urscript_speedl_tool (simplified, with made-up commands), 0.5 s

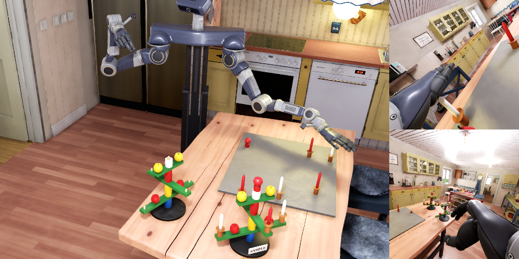R -280 590 1960, 55 74 -38, -5 -42 -91, 46, tips 15 16 125, 23 77 126, 6 78 126, -10 40 66, -21 39 59. L 732 995 1693, 26 89 -39, -49 46 74, 29, tips 56 -104 74, 27 -143 97, 4 -153 102, -18 -145 98, -40 -122 86. Base. Camera 1063, 2 46 89, 100 -4 0

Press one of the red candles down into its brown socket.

right: speedl(in_tool([-0.003, -0.001, -0.002, 0.00, 0.00, 0.00]), a=5)
right: rq_move(132)
right: set_thumb([0.000, 0.000, 0.000])
right: set_index([0.000, 0.000, 0.000])
right: set_middle([0.000, 0.000, 0.000])
right: set_ring([0.000, 0.000, 0.000])
right: set_little([0.000, 0.000, 0.000])
left: speedl(in_tool([0.120, 0.105, -0.095, -0.01, 0.19, 0.37]), a=5)
left: rq_move(177)
left: set_thumb([0.000, 0.000, 0.000])
left: set_index([0.000, 0.000, 0.000])
left: set_middle([0.000, 0.000, 0.000])
left: set_ring([0.000, 0.000, 0.000])
left: set_little([0.000, 0.000, 0.000])
set_base([0.000, 0.000, 0.000])
